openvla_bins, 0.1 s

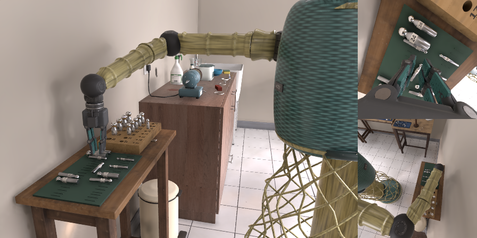R -302 106 1088, 0 96 27, 100 1 -1, 19. Camera 510, 0 -95 -31

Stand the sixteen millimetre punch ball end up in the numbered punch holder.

127 127 131 128 114 122 43
